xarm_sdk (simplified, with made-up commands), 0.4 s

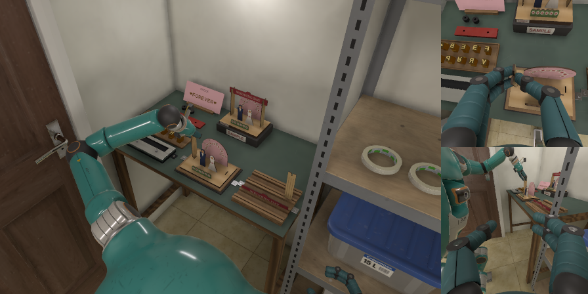R 299 -238 112, 26 96 -9, 97 -26 3, 60, tips 0 -39 145, 12 38 146, -12 38 146. L 570 379 146, 62 13 -77, 7 -99 -10, 0, tips 0 7 144, 12 -7 147, -12 -7 146. Base. Camera -193 -252 951, 62 41 -66, 55 -83 0
right.set_servo_cartesian([298.8, -237.9, 112.3, 161.0, -84.3, 93.8])
right.set_gripper_position(406)
right.move_thumb(0.0, -39.2, 145.3)
right.move_index(11.5, 38.1, 146.0)
right.move_middle(-11.5, 38.1, 146.0)
left.set_servo_cartesian([569.8, 378.8, 145.9, -172.4, -38.6, -0.5])
left.set_gripper_position(0)
left.move_thumb(0.0, 6.7, 144.4)
left.move_index(11.5, -6.6, 146.5)
left.move_middle(-11.5, -6.7, 146.0)
base.move(0.0, 0.0, 0.0)

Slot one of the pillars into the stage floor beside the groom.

right.set_servo_cartesian([299.1, -238.1, 112.6, 161.0, -84.3, 93.9])
right.set_gripper_position(408)
right.move_thumb(0.0, -39.4, 145.3)
right.move_index(11.5, 38.5, 146.1)
right.move_middle(-11.5, 38.5, 146.1)
left.set_servo_cartesian([569.9, 378.8, 141.4, -172.4, -38.6, -0.5])
left.move_thumb(0.0, -21.9, 125.9)
left.move_index(11.5, 18.6, 131.8)
left.move_middle(-11.5, 17.2, 132.0)
base.move(0.0, 0.1, 0.0)
